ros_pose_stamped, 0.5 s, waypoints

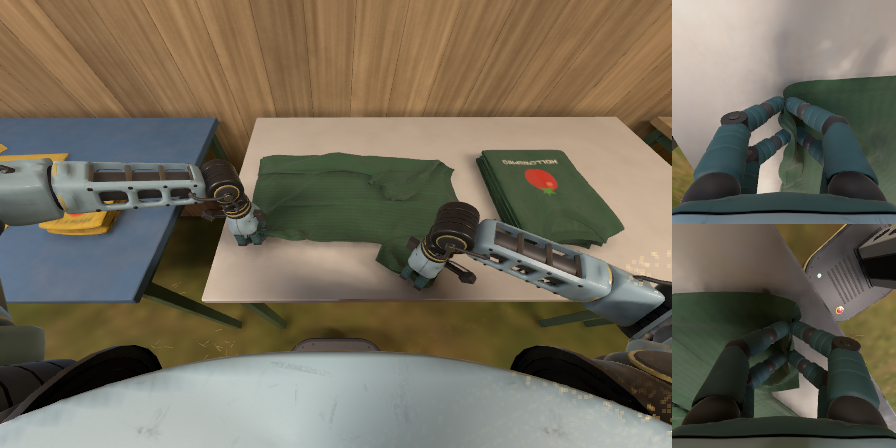R 316 -199 28, 0 0 -100, -78 63 0, 0, tips 19 -2 130, 19 14 130, -19 10 129, -19 -5 129. L 418 221 25, 0 0 -100, 100 1 0, 0, tips 18 9 131, 19 -6 132, -19 4 127, -19 17 129. Base. Head 0 58. Camera 122 0 572, 53 0 -85, 0 -100 0
right_pose: {position: {x: 0.3158, y: -0.1989, z: 0.0280}, orientation: {x: -0.432, y: 0.902, z: 0.000, w: 0.002}}
right_gripper: {position: 0.0000}
right_thumb: {thumb_x: 0.0187, thumb_y: -0.0018, thumb_z: 0.1296}
right_index: {index_x: 0.0186, index_y: 0.0137, index_z: 0.1300}
right_middle: {middle_x: -0.0186, middle_y: 0.0103, middle_z: 0.1290}
right_ring: {ring_x: -0.0186, ring_y: -0.0046, ring_z: 0.1287}
left_pose: {position: {x: 0.4177, y: 0.2206, z: 0.0246}, orientation: {x: -0.704, y: -0.710, z: 0.001, w: 0.000}}
left_gripper: {position: 0.0000}
left_thumb: {thumb_x: 0.0182, thumb_y: 0.0086, thumb_z: 0.1315}
left_index: {index_x: 0.0186, index_y: -0.0063, index_z: 0.1321}
left_middle: {middle_x: -0.0186, middle_y: 0.0042, middle_z: 0.1268}
left_ring: {ring_x: -0.0186, ring_y: 0.0173, ring_z: 0.1289}
base: {forward: 0.0000, left: 0.0000, turn_left: 0.000}
head: {pan: 0.001, tilt: 1.013}

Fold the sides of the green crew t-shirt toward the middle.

right_pose: {position: {x: 0.3047, y: -0.2062, z: 0.0348}, orientation: {x: -0.431, y: 0.902, z: 0.000, w: 0.001}}
right_thumb: {thumb_x: 0.0187, thumb_y: 0.0238, thumb_z: 0.1105}
right_index: {index_x: 0.0186, index_y: -0.0262, index_z: 0.1008}
right_middle: {middle_x: -0.0186, middle_y: -0.0265, middle_z: 0.1014}
right_ring: {ring_x: -0.0186, ring_y: 0.0304, ring_z: 0.0995}
left_pose: {position: {x: 0.4151, y: 0.2247, z: 0.0318}, orientation: {x: -0.704, y: -0.710, z: 0.001, w: 0.001}}
left_gripper: {position: 0.0005}
left_thumb: {thumb_x: 0.0183, thumb_y: -0.0233, thumb_z: 0.1096}
left_index: {index_x: 0.0186, index_y: 0.0375, index_z: 0.0942}
left_middle: {middle_x: -0.0186, middle_y: 0.0342, middle_z: 0.0988}
left_ring: {ring_x: -0.0186, ring_y: -0.0184, ring_z: 0.1063}
base: {forward: 0.0001, left: 0.0000, turn_left: 0.000}
head: {pan: 0.000, tilt: 1.011}
